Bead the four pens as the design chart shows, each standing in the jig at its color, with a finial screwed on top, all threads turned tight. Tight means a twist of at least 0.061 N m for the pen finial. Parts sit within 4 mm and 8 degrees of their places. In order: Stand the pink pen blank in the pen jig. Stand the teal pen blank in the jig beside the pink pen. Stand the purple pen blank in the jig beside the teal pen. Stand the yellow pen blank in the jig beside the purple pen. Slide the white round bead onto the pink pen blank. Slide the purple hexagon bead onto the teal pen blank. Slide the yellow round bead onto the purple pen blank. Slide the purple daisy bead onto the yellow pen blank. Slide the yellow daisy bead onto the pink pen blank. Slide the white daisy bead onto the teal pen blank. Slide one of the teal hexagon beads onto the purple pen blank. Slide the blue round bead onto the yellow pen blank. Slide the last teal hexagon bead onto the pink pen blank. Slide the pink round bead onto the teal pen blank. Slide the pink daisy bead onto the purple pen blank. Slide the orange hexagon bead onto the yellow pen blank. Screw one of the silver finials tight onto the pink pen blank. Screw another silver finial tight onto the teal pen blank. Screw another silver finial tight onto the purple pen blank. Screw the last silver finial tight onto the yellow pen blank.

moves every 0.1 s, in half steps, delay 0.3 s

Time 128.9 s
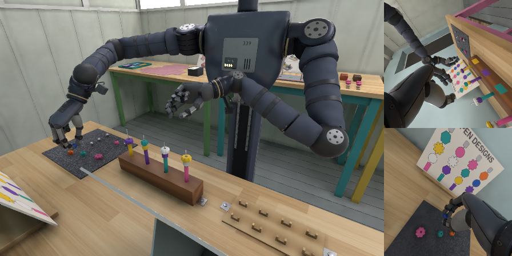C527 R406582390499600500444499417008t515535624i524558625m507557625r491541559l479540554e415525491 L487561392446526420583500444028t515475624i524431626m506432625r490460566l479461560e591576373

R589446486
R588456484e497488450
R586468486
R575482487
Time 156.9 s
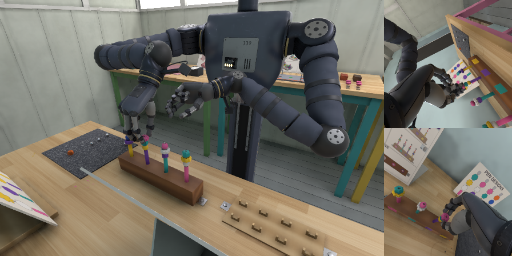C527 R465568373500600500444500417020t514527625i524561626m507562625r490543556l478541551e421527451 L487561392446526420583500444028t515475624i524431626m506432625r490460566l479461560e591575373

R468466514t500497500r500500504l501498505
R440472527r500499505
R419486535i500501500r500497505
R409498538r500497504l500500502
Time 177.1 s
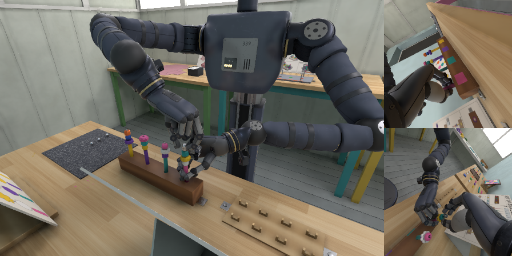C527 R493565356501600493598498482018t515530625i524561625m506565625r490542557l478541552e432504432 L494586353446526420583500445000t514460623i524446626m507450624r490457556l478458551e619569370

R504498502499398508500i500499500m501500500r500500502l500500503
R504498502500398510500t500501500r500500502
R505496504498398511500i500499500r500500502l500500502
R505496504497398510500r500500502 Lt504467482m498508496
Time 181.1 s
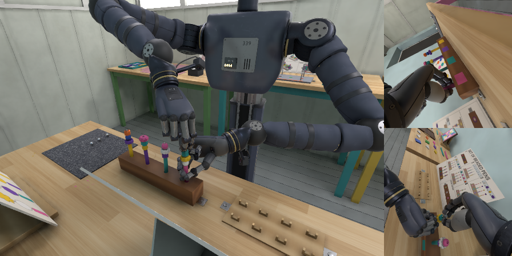C527 R493565356501600493538493408007t515535625i524558626m507556626r490540566l478539559e433489437 L494587353446526420583500444000t514460623i524446626m505450624r490457556l478458551e619569370

R505496504499600496500r500500497l501500498
R507496502499602496500i498493497m500496498l501500498
R506498501501602494500r500500497l500500498
R504498502501602494500r500500497l500500498
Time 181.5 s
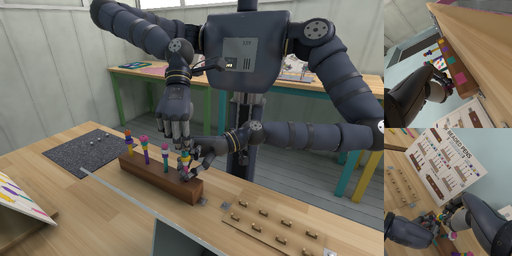C527 R493565356501600494489494401004t514537624i524558625m506554625r490540563l479539557e435493432 L494587353446526420583500445000t514460623i524446626m506450624r490457556l478458551e619569370

R504496502502602493500e573504444
R506496501504602495500r500501498l500501498e575500450
R506496501504602495500
R504498502502602493500e558514464
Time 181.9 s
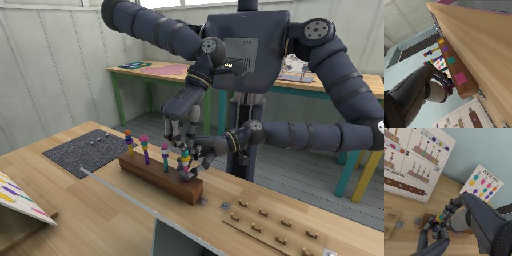C527 R494565356502600493417498445004t514537624i523557625m506553625r490540559l479539554e448494419 L494586353446526420583500445000t514460623i524446626m506450624r490457556l478458551e618569370

R503498500501600494500i499493498r499501499l500501499e553514471
R503496500501600494500e535542474
R503496500502602493500
R501498502501602492500r500501499l500501499
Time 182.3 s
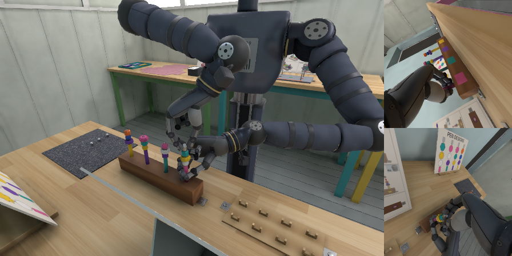C527 R494565356502600493402503519004t514537624i523557625m506553625r490541558l479540552e463496409 L494586353446526420583500445000t514460623i524446626m506450624r490457556l478458551e618569370

R501498502501602492500e514520492
R501498502501602492500
R501498502501602492500
R500498503501602492500e472516509
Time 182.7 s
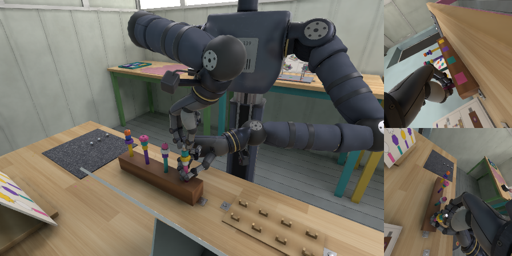C527 R494565355502600493444507582003t514537624i524557625m506554625r490542556l478542551e469504405 L494586353446526420583500444000t514460623i524446626m506450624r490457556l478458551e619569370

R500498503501600492500
R500498503500602493500
R501498504498602491500e423500540
R501498504500602490500
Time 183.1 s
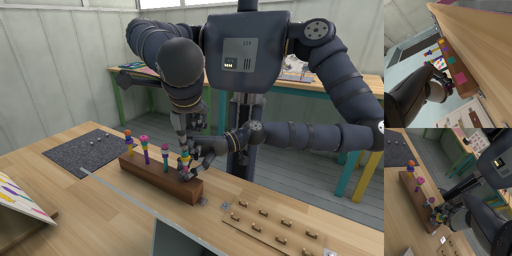C527 R494565355501600493518506598003t514537624i524557625m506554625r490542556l478542551e467508405 L494586353446526420583500444000t514460623i524446626m506450624r490457556l478458551e618569370

R501498504500602490500
R501496504498602491500
R501496504498602491500m500497499r500501499
R501498504498602491500
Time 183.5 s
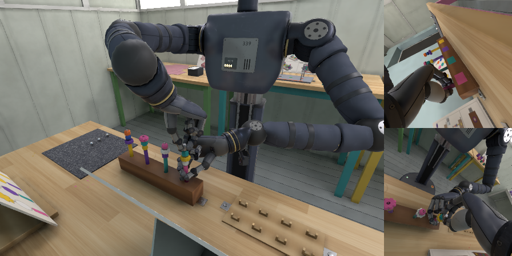C527 R493565355500600493582504557003t514537624i524557625m506553625r490542556l478542551e452509413 L494586353446526420583500444000t514460623i524446626m506450624r490457556l478458551e619569370

R502498506500600493500
R504496505500596493500
R504496505498584491500
R504496505497566492500e509420523
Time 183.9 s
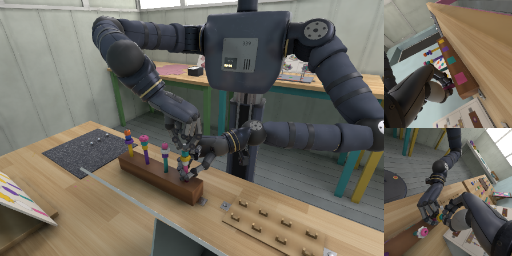C527 R493565355500600493600500493003t514537624i524557625m506554625r490543556l478542551e435506427 L494586353446526420583500444000t514460623i524446626m506450624r490457556l478458551e619569370

R504496505498538497500
hold
R502496503500502500500t503511496i498492497
hold
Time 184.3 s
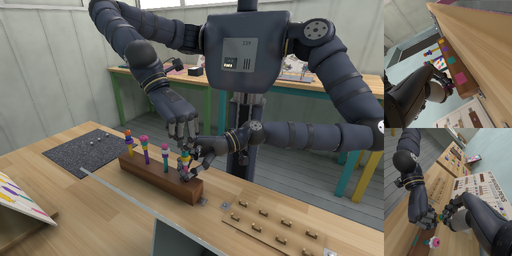C527 R493565356501600493574495433003t514537624i524557625m506554625r490543555l478542551e433491436 L494586353446526420583500444000t514460623i524446626m506450624r490457556l478458551e619569370

Rt503509497i498493498m500497499
R505496504498494501500t501503499i499497499m500499499
R504496505498488501500t500499500i500501500m500501500
R502496503500472503500t500498500i500502500m500502500
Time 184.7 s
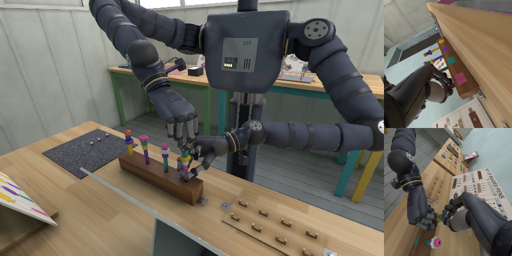C527 R493565356501600493572495431004t514537624i524557625m506554625r490543555l478542551e434488436 L494586353446526420583500444000t514460623i524446626m506450624r490457556l478458551e619569370

R504496502500452503500t500497500i500503500m500504500
R502498503499428506500t500496500i500504500m500505500
R501498502498408507500t500494500i500505500m500510500r500499502l500499501
R503498500498400507500t501496500m500508500r500498506l501498505
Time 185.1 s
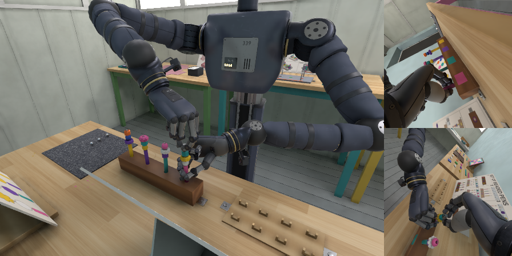C527 R493565356500600493583496444008t514535624i524559626m506555625r490543555l478542551e432493436 L494586353446526420583500444000t514460623i524446626m506450624r490457556l478458551e619569370

R506498501499398508500m500504500r500499504l500498504
R506498501499398508500r500499506l501498506
R504498502499400508500r500499505
R504500502499400508500r500499505l501500504
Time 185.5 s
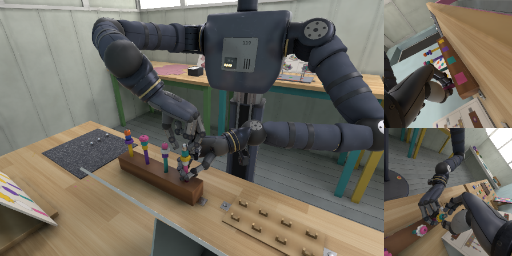C527 R493565355501600492599500510021t515529624i524564626m506565625r490541559l478540554e436507427 L494586353446526420583500445000t514460623i524446626m506450624r490457556l478458551e619569370

R504498502500398510500r500500502l500500502
R504498502498398511500r500500501
R504496502498400511500
R502496503498400511500
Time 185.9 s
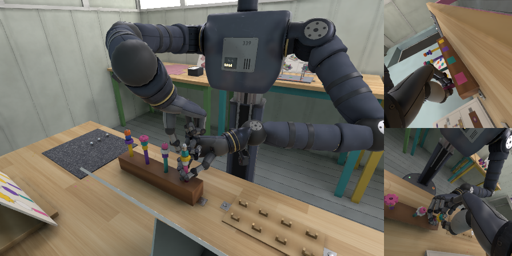C527 R494565355503600492564504577021t515529624i524565626m506565625r490540565l479539559e452510412 L494586353446526420583500445000t514460623i524446626m506450624r490457556l478458551e619569370

R502498503497398510500
R502498503497398510500
R502496503496398511500
R504496505497398510500e488488507
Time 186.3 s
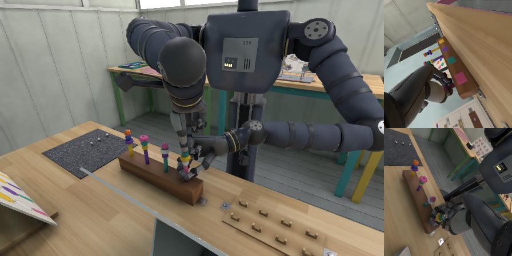C527 R494565355503600494492507599021t515529624i524565626m506565625r490540566l478539560e467508405 L494586353446526420583500444000t514460623i524446626m506450624r490457556l478458551e618569370

R504496505499400508500
R502498503498400507500e482448519
R501498504498400507500 Li493528484
R502496506499400508500
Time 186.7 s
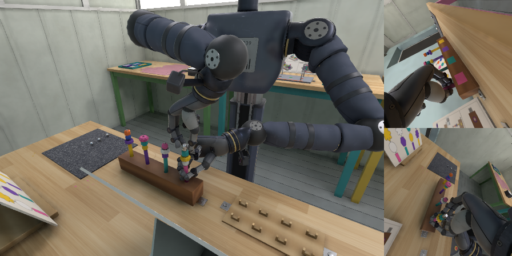C527 R494565356502600494430506571021t515529624i524565626m506565625r490540566l478539560e468504405 L494586353446526420583500444000t514460623i524446626m506450624r490457556l478458551e618569370

R502496506499400508500
R502496506498400507500
R501498504499400506500
R501498504499400506500
